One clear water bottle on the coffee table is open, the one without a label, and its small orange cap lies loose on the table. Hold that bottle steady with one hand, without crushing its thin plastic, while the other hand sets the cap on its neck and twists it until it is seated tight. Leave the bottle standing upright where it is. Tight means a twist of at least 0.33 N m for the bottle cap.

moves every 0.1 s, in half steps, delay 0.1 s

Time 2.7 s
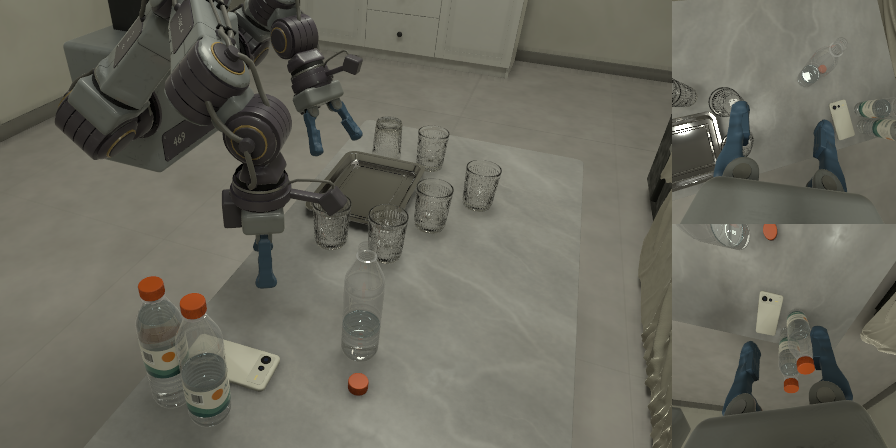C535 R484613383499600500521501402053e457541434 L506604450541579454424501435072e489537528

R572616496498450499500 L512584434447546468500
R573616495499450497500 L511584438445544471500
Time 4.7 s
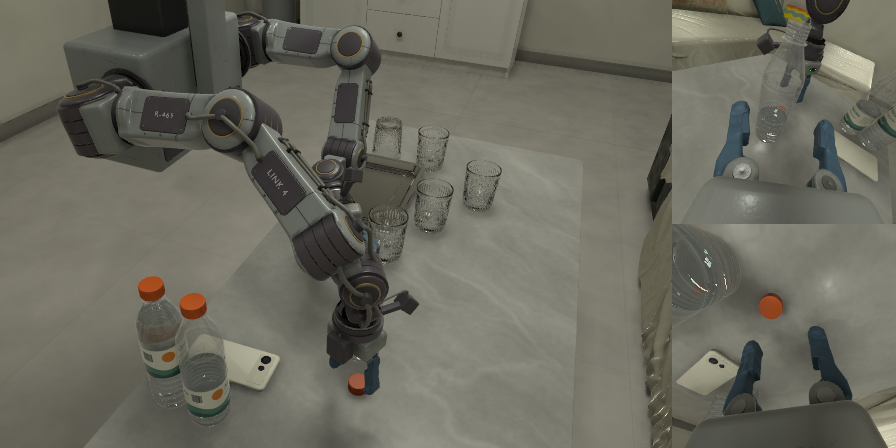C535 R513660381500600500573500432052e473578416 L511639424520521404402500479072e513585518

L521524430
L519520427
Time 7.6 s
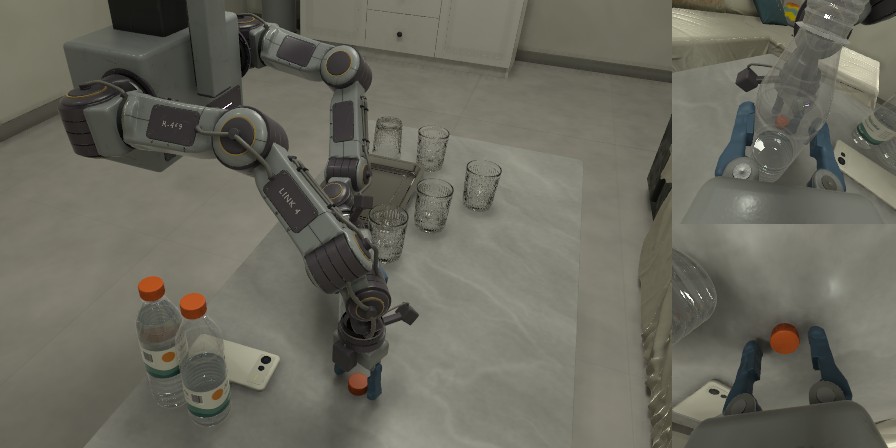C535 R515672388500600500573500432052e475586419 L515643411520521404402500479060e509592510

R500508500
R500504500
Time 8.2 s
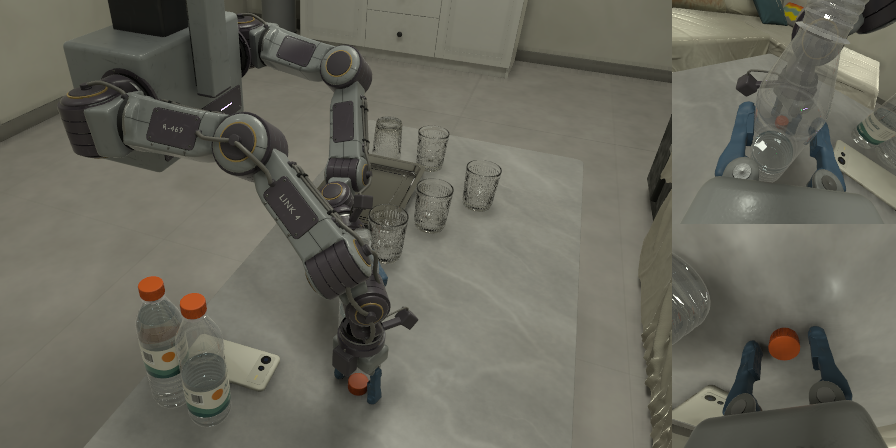C535 R515674388500600500573500432052e475587419 L515643412520521404402500479060e509592510

R500500500500500500460
R500500500500500500460
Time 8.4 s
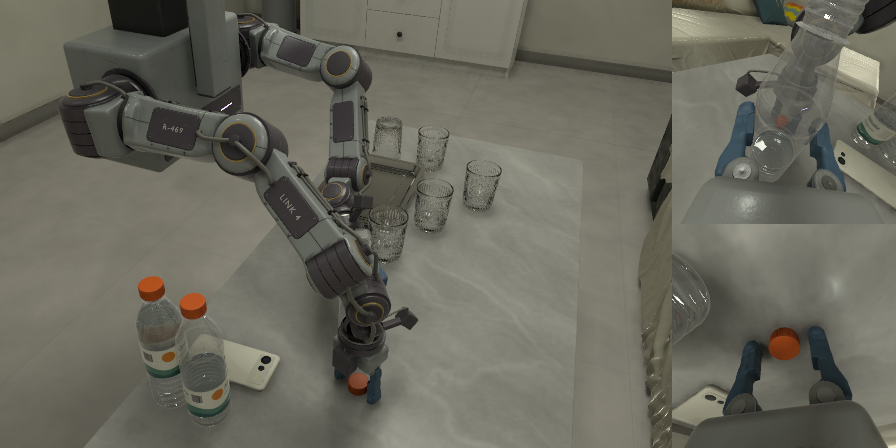C535 R515674388500600500573500432050e475587419 L515643412520521404402500479060e509592510

R500500500500500500460
R500500500500500500465
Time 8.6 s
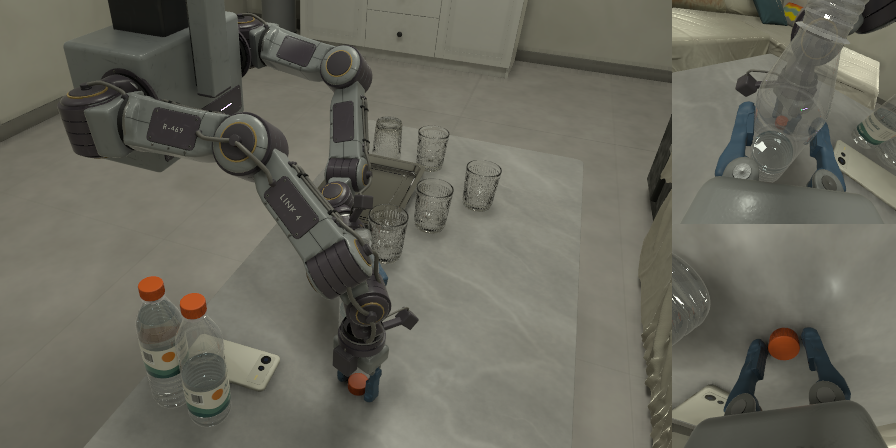C535 R515674388500600500573500432034e475587419 L515643411520521404402500479060e509592510

hold
hold
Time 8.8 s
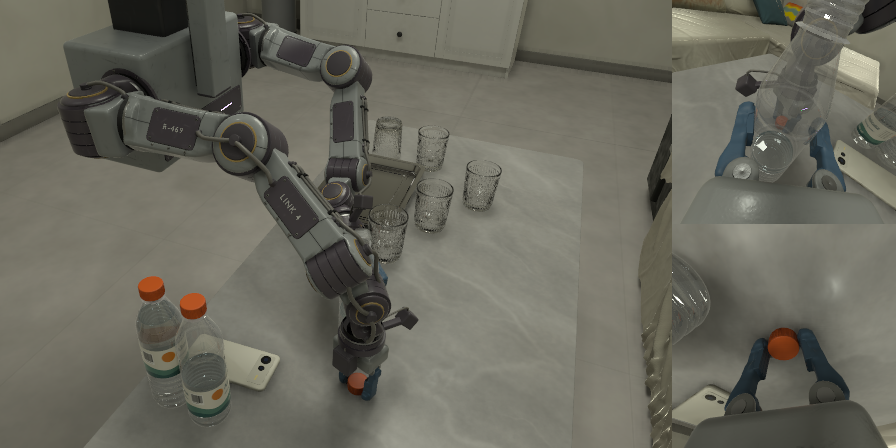C535 R515674388500600500573500432030e475587419 L515643412520521404402500479060e509592510

hold
hold
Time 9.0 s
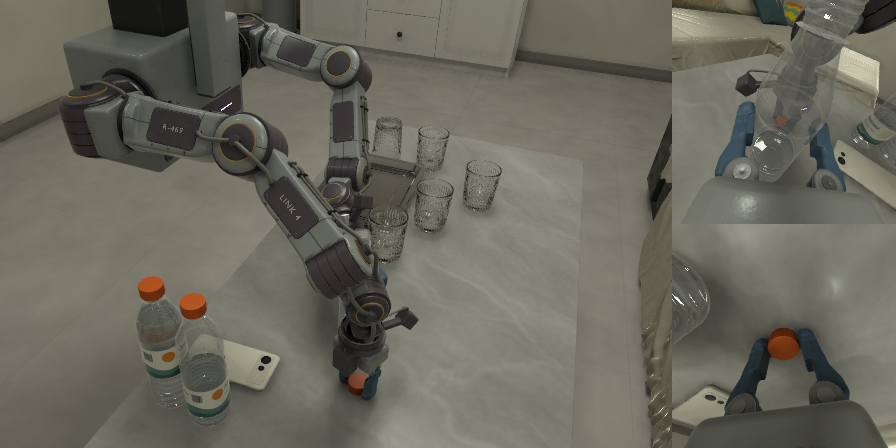C535 R515674388500600500573500432030e475587419 L515643412520521404402500479060e509592510

R501476503
R501448503
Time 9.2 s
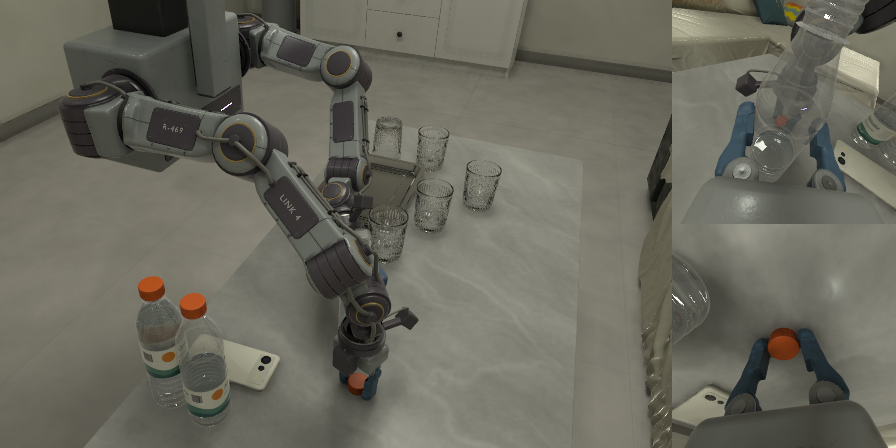C535 R515674388500600500573500432030e475587419 L515643412520521404402500479060e509592510

R503412507500502500500
R502388508500504500500 L502500497
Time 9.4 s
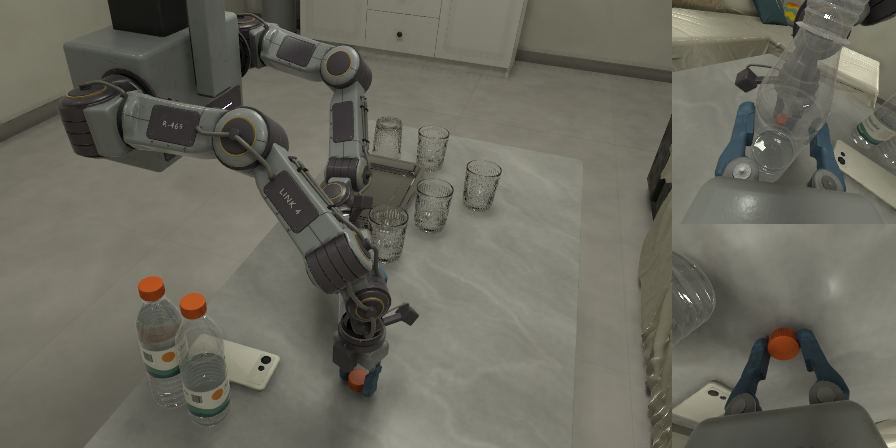C535 R515672388500600500573500432030e475584420 L515643412520521404402500479060e509592510

R502372508499506502500 L503500492
R502366511499508502500 L501500487
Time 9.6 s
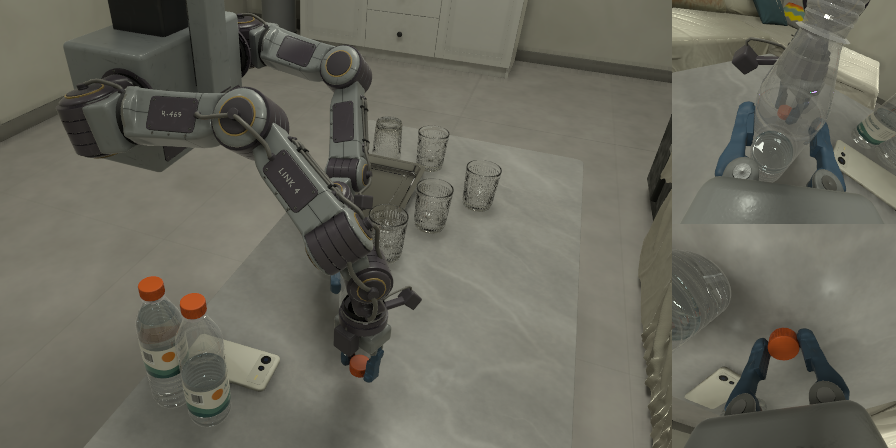C535 R516662389501600500573499431030e475578422 L515643411520521404402500479060e509592510

R501366513501510503500 L502498482
R502366516502510501500 L504498479
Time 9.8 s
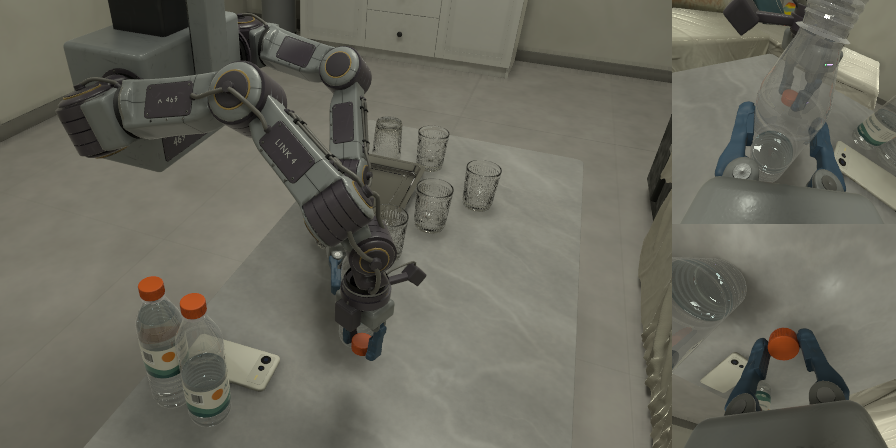C535 R516650389501600499571499430030e474570424 L516643410520521404402500479060e508592509

R504368519502510501500 L505498477
R507370526502510501500 L504498479
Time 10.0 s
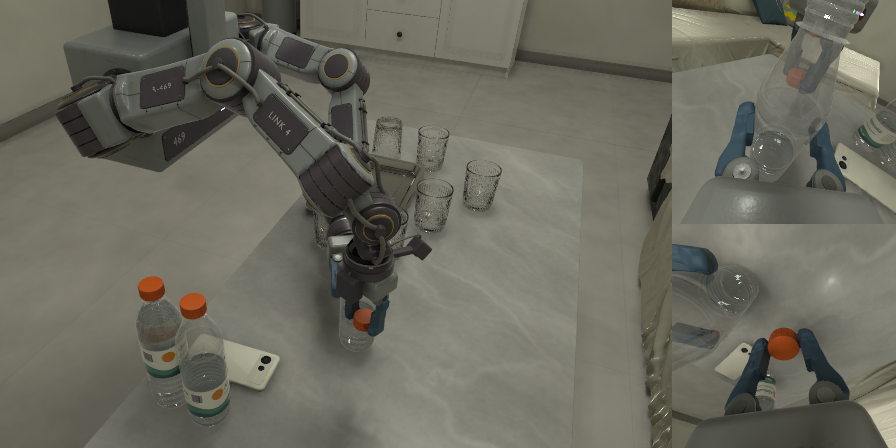C535 R516639391500600499569499427030e471563425 L516643409520521404402500479060e508593508

R511378543502510501500 L504502483
R514392559502512501500 L503506488
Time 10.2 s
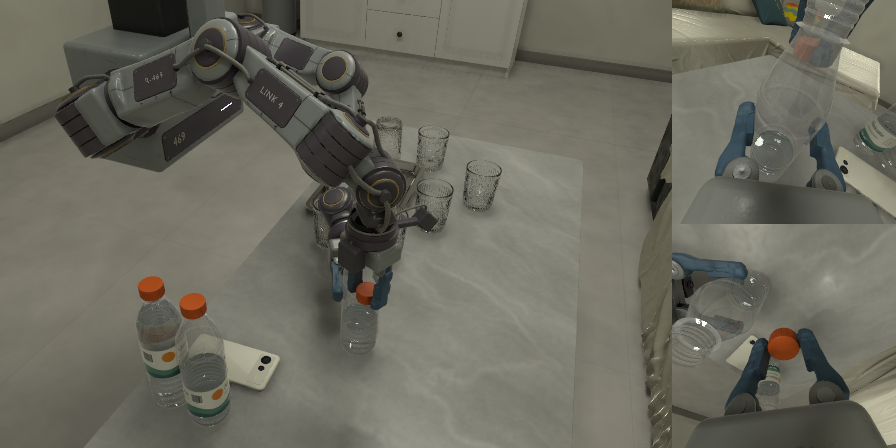C535 R517628393501600499567499425030e468557426 L516643407520521404402500479060e507594507

R518432576502510501500 L502508494
R519474581500508500500 L501506498
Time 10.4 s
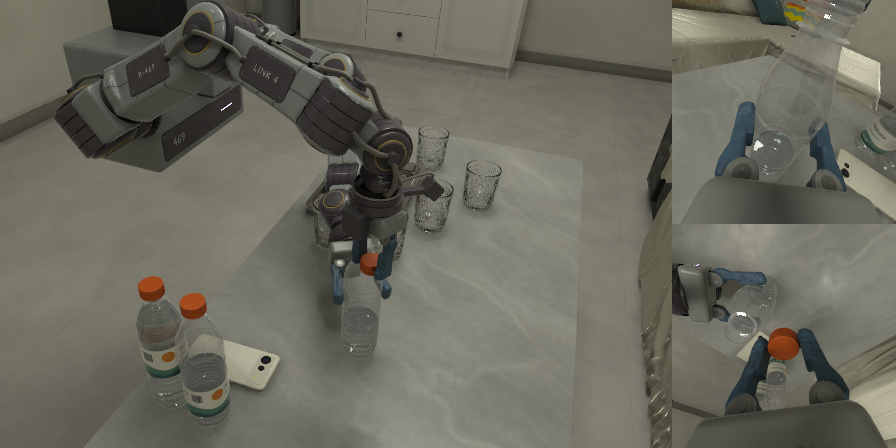C535 R518618397501600499564499423030e466553427 L516644405520521404402500479060e506595506

R517502570500506500500 L502504501
R513510554500504500500
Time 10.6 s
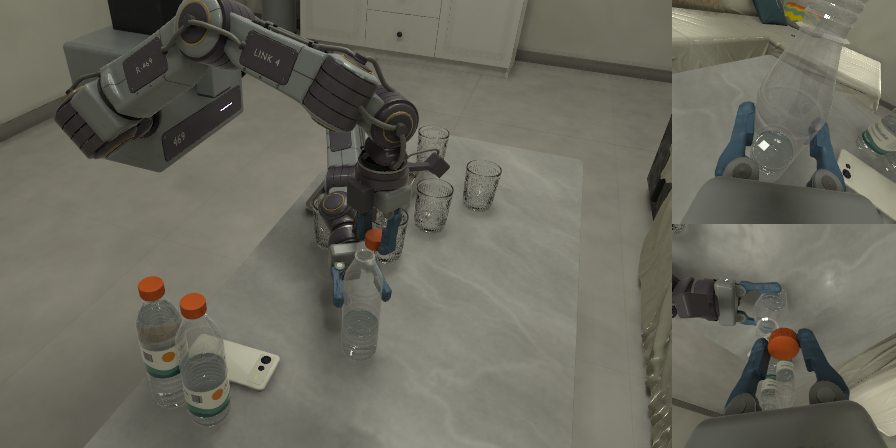C535 R519614404500600499562499422030e465550430 L517644405520521404402500479060e506595506

R509508530
R504504512
